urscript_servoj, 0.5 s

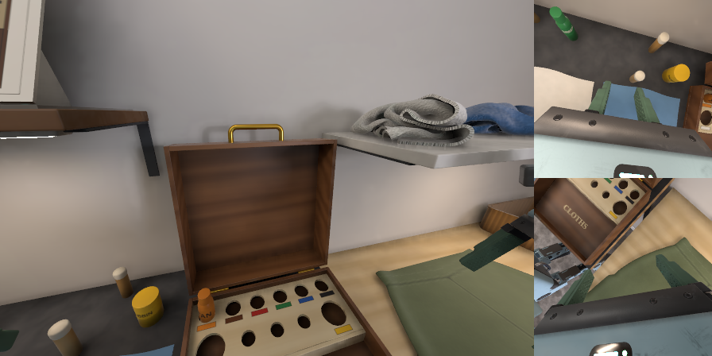R joints 51 88 21 129 123 -95 -14, 350 -336 179, 21 40 -89, 88 -47 -1, 110. L joints 141 79 -81 140 -95 92 -113, 425 324 124, 50 4 -87, 10 -100 1, 42. Torso joints 305. Base. Head -9 20. Camera 237 -14 397, 93 -14 -34, -15 -99 0
servoj([0.8906, 1.5342, 0.3751, 2.2482, 2.1423, -1.6536, -0.2359]) # right
rq_move(0) # right
servoj([2.4633, 1.3719, -1.4199, 2.4517, -1.6651, 1.5993, -1.9742]) # left
rq_move(158) # left
set_torso([0.305])
set_base([0.000, 0.000, 0.0000])
set_head([-0.1494, 0.3501])

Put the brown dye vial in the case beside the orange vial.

servoj([0.8903, 1.5363, 0.3746, 2.2483, 2.1426, -1.6527, -0.2362]) # right
servoj([2.4137, 1.6497, -1.3761, 2.3709, -1.6635, 1.5602, -2.2691]) # left
set_base([0.000, 0.000, -0.0001])
